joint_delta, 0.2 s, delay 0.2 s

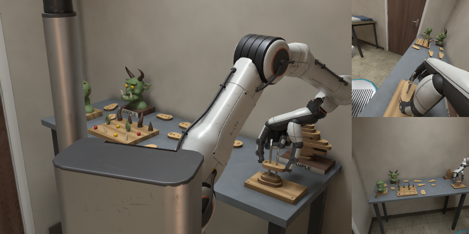R joints 31 37 80 -1 109 -134, 549 -155 955, -34 14 -93, 39 92 0, 49, tips 21 16 177, 21 111 178, 9 63 92, -15 60 81, -31 59 74. Torso joints 489. Base. Camera -593 -216 1513, 89 30 -35, 32 -95 -1

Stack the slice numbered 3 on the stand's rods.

R500516515520460502485t500508499i501494500m500499501r500500500l501500500 B500500500
